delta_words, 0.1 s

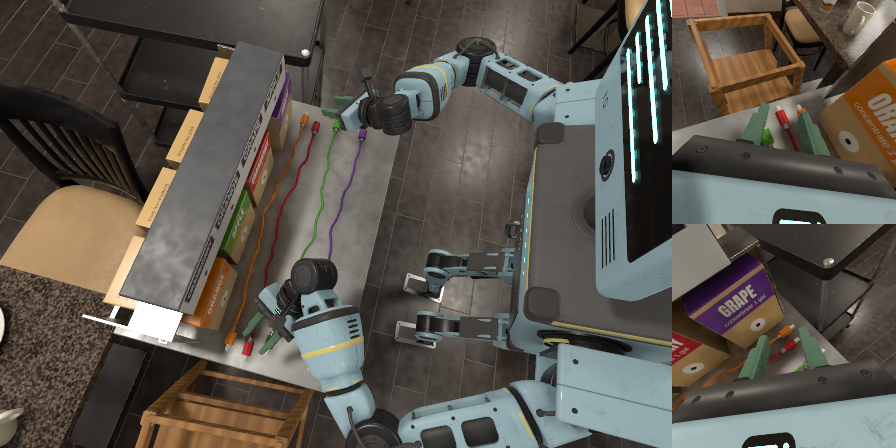R 59 776 597, -63 58 51, 65 4 76, 42. L -99 815 16, -57 61 -55, -69 1 72, 42. Base. Camera 1717, 8 94 33, 100 -9 0

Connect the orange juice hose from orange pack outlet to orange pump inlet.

R left 10 down 15 away 3 tipnear 1 cw 14 tipright 1 L left 2 down 2 ccw 2 B500500500
